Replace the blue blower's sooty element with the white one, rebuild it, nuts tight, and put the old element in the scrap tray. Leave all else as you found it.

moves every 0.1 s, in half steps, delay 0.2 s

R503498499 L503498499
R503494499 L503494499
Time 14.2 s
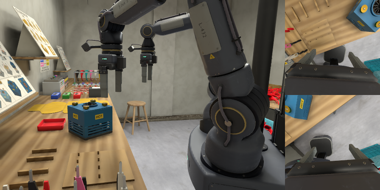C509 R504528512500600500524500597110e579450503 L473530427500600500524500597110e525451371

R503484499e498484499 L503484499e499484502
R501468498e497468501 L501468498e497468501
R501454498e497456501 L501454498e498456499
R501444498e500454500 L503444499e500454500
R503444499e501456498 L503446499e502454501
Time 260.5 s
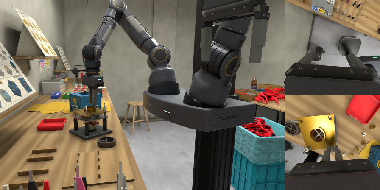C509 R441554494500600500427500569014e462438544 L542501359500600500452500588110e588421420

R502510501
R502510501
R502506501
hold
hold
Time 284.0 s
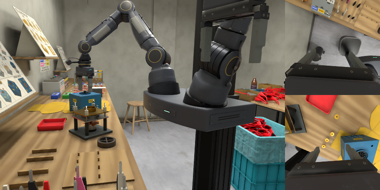C509 R419546540500600500427500569088e474436562 L542501359500600500452500588110e588421419

R473500605
R475500591
R482500572
R489500549
R496498524
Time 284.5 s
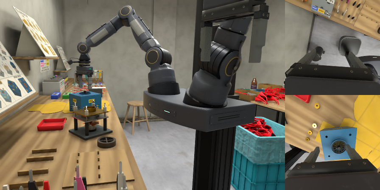C509 R412546565500600499427500569088e475441570 L542501360500600500452500588110e588421419

R499498508
hold
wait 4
R503498499
hold
R503498499
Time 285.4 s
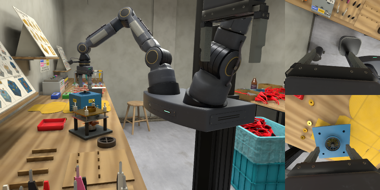C509 R410546570500600500427500569088e475442572 L542501360500600500452500588110e588421419

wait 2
R500514500
R500530500
R500536500
R502530501
R502522501
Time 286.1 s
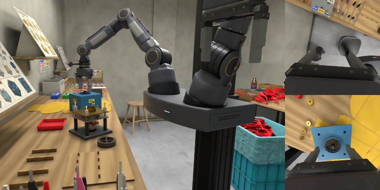C509 R410550570500600500427500569088e473444572 L542501360500600500452500588110e588421419

R502514501
hold
hold
R502498501
R502498501500500500467
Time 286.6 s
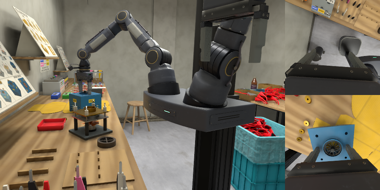C509 R410554570500600500427500569088e471446573 L542501360500600500452500588110e588421419

R502500501
hold
hold
hold
hold
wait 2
